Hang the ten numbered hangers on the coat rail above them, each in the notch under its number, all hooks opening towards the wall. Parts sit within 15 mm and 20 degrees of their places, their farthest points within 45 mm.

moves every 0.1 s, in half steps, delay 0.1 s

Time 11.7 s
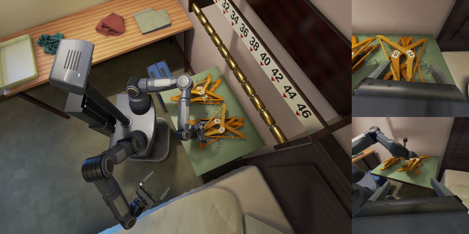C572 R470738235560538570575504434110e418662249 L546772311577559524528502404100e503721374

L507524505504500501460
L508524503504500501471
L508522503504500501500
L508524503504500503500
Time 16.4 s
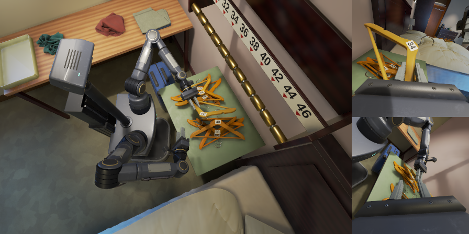C572 R498728304500543590547420539038e430665243 L523750345543524413412487454024e451715456

R551492578490474474500 L463474535489536492500
R555490581490474474500 L463472535489536492500
R553488578491474477500 L465474531489534492500
R552490574491476478500 L467478530491532493500
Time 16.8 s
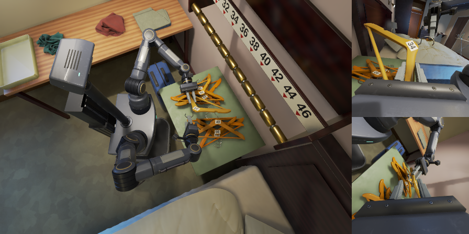C572 R509726320490551586523418552038e446670242 L516745353520516403403489478024e446716458

R540492558492482483500 L472482524491524495500
R525494538496488487500 L479486517494518497500
R512494518 L487490508496510497500e504514503
hold
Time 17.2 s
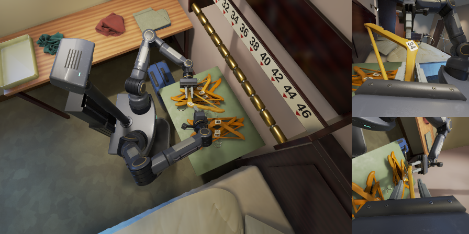C572 R518725333485557581505419558038e460675247 L510742358503510401400492496024e445719459

hold
R498500498
hold
hold
R496498497 L499498496
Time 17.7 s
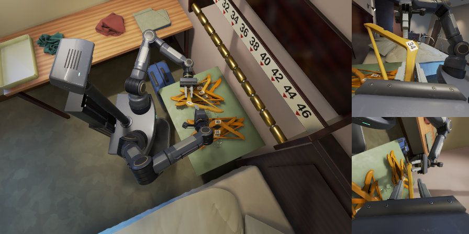C572 R519725333485557581504419558038e461675247 L510742359501509400400493498024e445720459

R495498495
hold
hold
hold
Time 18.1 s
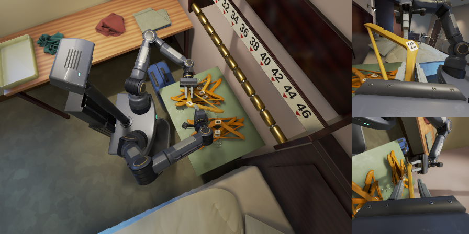C572 R518725333485557581504419558038e460675247 L510742358501509400400493498024e446720459

R496510514
R494520527498500500500
R491528537
R491528537498500500461
R491524533 L496498497
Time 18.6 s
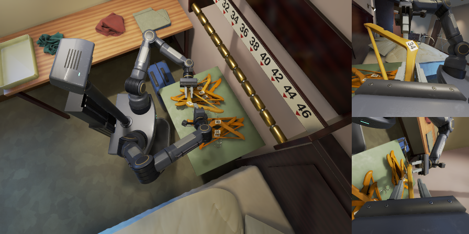C572 R517728338485558580504419559038e463675248 L510742358501509400400493498024e446720459

R492518527
R496510516
hold
hold
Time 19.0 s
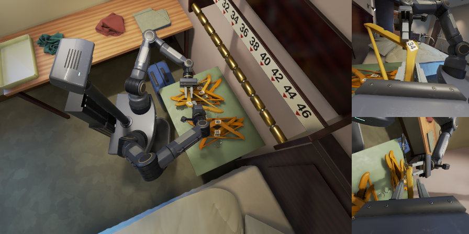C572 R516732344485558580504419559026e465676250 L510742358501509400400493498024e446720459

hold
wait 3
L498500500500500498526
hold
hold
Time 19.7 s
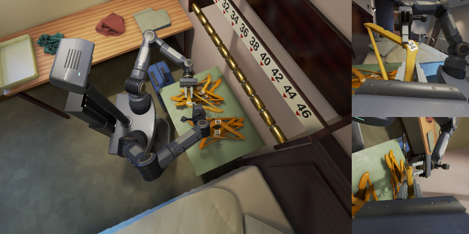C572 R517732344485558580504419559013e465676250 L510742358501509400400493498024e446720459

hold
L498498498
hold
hold
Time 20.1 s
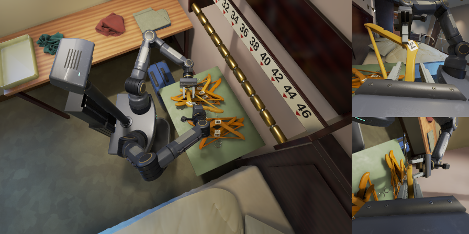C572 R517733343485558580504420559013e465676250 L510742358501509400400493498050e446720459

hold
L499492510
L498480528
L495468546504496503500
L488462557508488503500
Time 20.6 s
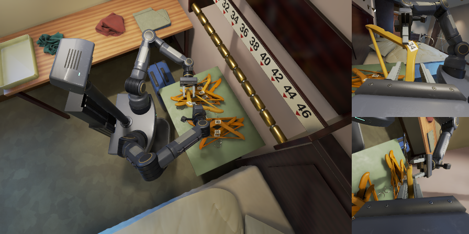C572 R517732343485558580504420559013e465676250 L510740360501509400400493498050e444719459

R500496500502502500500 L481466550512478504500
R507492505505508505500 L473476530515470506500e409438487
R519488511508518511500 L474488514515466508500e410440479
R528484514512526516500 L477494507513464508500
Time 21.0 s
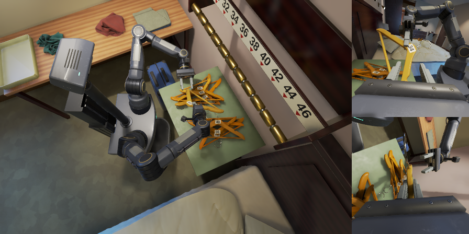C572 R517732344486557581506419558013e466677250 L507734370515517403402491484050e428707458

R530482516514528518500 L484498500508466503500
R534480519514530518500 L493502493502468500500
R533480521514530518500 L504504488496474499500
R533478521516532518500 L508506485492480497500
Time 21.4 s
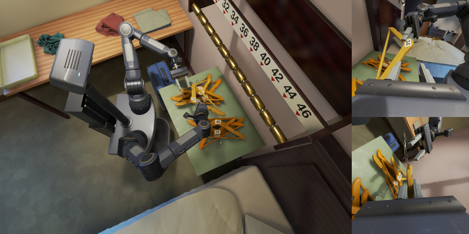C572 R524729348495549587527417548013e467678251 L504734371537524410409489460050e413698454

R530480518515532520500 L511506483491484495500
R524478518515532520500 L511506481489488494500
R517476519513532520500 L513506482489488494500
R514476518514530518500 L515506482489488494500
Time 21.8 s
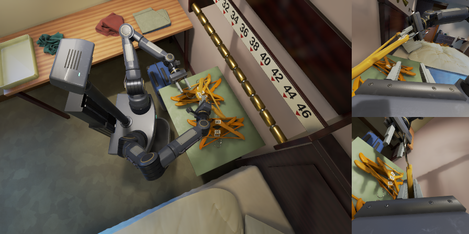C572 R530725352509540591548418531013e467677251 L507735368548517414414489449050e413705457

R508476517514530518500 L513506482489490494500
R504476515516532518500 L513508482489490494500
R496472516516532518500 L515508482489490494500
R492472515513530520500 L517510480489490494500
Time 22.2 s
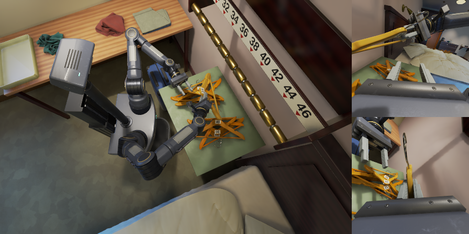C572 R533721356525533591564424511013e464675251 L510737364555508417418487444050e418719463

R486470516514530518500 L519510479489490494500
R480468515516530518500 L522512477489488494500
R474466514516530518500 L524514475490488497500
R472464512513530520500 L526516475492488497500
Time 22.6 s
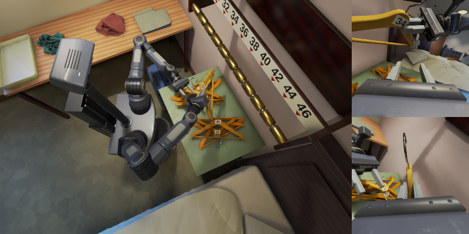C572 R530715360540529587573433488013e460673251 L514739360562498421422486439050e426739465

R472460514513530520500 L532520474494486499500
R472456514516530518500 L537524471498486502500
R476454511516530518500e490492503 L545530468503486505500
R480448509516532518500e473476518 L554538465511486510500
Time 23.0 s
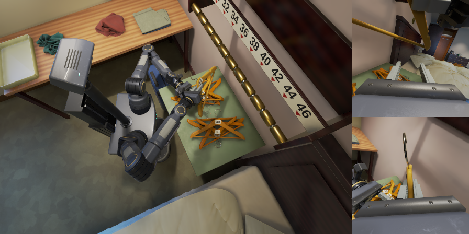C572 R525708363555528579577446466013e457672249 L521744355569495427428483433050e438758462

R480440511514530518500e468472528 L556542466516486514500
R482436510513530520500 L557544470521486519500
R489430506516530518500 L554542474525488520500
R489424506516532518500 L552540475525490520500
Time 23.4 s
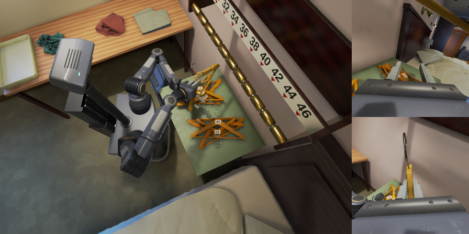C572 R522697365567529568574461445013e451667254 L532752349575508434436484425050e454759456

R491422507516532518500 L548538475525492520500
R491420507513530520500 L548538477525492522500
R495420505513530520500 L548538479525492522500
R499418504515530520500 L548538479525492522500
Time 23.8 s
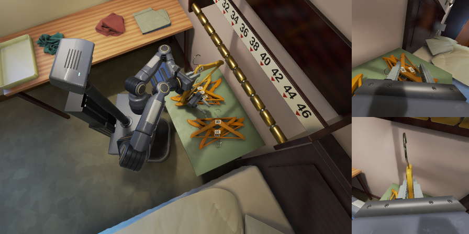C572 R520682367576533555563478426013e451665260 L543760344576530442443490419050e470744450

R503422505516530518500 L546536478525492520500
R508426503514528518500 L546534478525492520500
R508436503510524516500 L539530481522494517500
R508450501506518511500 L530524486516494512500
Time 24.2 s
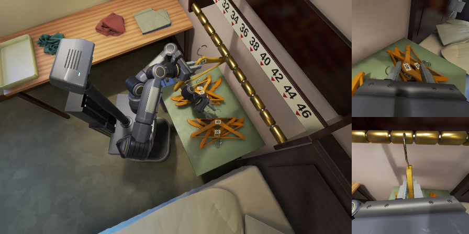C572 R521666368581540542549494413013e454664270 L553768339573550454448496414050e482729439

R506470501505512507500 L517514492511496508500
L507506495505498505500
hold
R496496497
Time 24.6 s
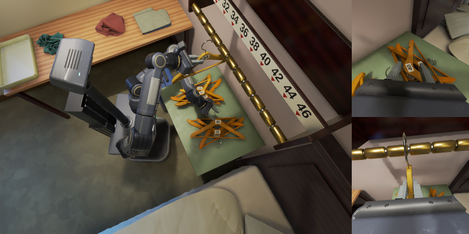C572 R523660368582545536540500409013e456665278 L558772338571559460451500413050e487724432

hold
hold
hold
hold
R515504506 L509506491506500503500
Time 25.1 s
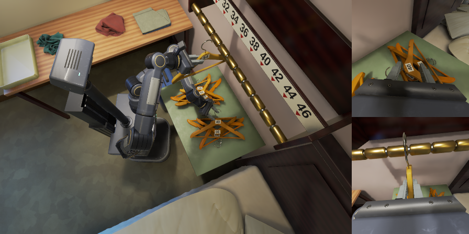C572 R523659368582544536541500409013e456665278 L558772338570559460451500413050e487724432

R534510513 L523514483513500508500
R548514517 L534522477520500513500
R546514517 L538526473524500516500
R538516516 L541528470526500516500
